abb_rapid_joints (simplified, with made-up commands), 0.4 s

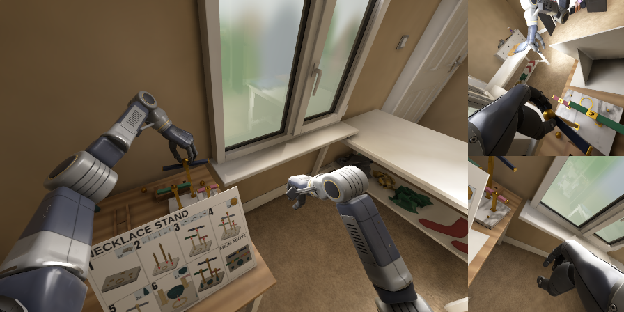R joints 41 40 -53 108 32 -91 11, 504 -165 930, 0 0 -100, 95 30 0, 11, tips 15 29 124, 15 65 125, 6 43 74, -10 40 66, -22 39 60. L joints 22 87 -65 19 103 -101 -96, 625 233 985, 0 0 -100, 11 99 -1, 19, tips 18 -29 124, 24 -65 125, 6 -63 125, -10 -43 56, -22 -42 51. Torso joints 562. Base. Head 4 39. Camera 120 7 1434, 77 6 -64, 7 -100 0
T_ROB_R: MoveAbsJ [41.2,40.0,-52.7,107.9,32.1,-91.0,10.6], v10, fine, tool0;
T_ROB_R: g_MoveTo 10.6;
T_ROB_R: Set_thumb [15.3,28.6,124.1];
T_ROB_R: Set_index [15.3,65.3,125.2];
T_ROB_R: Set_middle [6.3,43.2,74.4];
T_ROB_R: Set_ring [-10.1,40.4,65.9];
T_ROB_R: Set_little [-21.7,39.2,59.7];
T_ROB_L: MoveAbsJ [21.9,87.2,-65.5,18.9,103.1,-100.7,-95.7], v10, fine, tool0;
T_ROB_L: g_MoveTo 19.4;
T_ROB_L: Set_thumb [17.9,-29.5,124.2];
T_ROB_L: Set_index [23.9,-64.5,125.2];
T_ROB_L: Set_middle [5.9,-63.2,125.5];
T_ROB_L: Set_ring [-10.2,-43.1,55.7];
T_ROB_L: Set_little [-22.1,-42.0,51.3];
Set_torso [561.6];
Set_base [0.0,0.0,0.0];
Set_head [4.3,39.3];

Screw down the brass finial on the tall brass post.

T_ROB_R: MoveAbsJ [41.1,40.0,-52.7,107.9,32.1,-91.1,10.6], v10, fine, tool0;
T_ROB_R: Set_thumb [15.4,28.8,124.2];
T_ROB_R: Set_index [15.6,64.6,125.1];
T_ROB_R: Set_middle [6.1,43.4,73.8];
T_ROB_R: Set_little [-21.0,39.3,59.1];
T_ROB_L: MoveAbsJ [28.4,84.3,-64.5,31.7,102.1,-94.2,-82.4], v150, fine, tool0;
T_ROB_L: g_MoveTo 27.0;
T_ROB_L: Set_thumb [17.3,-27.0,124.2];
T_ROB_L: Set_index [23.9,-68.3,125.3];
T_ROB_L: Set_middle [6.0,-67.5,125.5];
T_ROB_L: Set_ring [-10.2,-42.1,55.7];
T_ROB_L: Set_little [-21.5,-41.5,51.6];
